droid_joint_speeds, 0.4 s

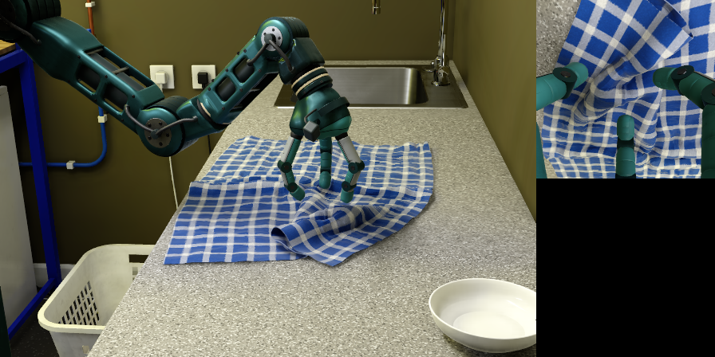R joints 61 50 84 -12 -95 -166, 339 -504 998, 1 -1 -100, -18 98 -1, 63, tips 0 -47 153, 32 19 153, -30 17 152. Torso joints 625. Camera -425 -1362 1432, 57 75 -34, 79 -62 -3

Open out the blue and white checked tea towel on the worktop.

[0.21, 0.36, -0.96, 0.10, 0.56, -0.02, 0.71, 0.000, 0.024, 0.000, -0.006, -0.004, 0.000, 0.005, -0.003, 0.000, 0.000]
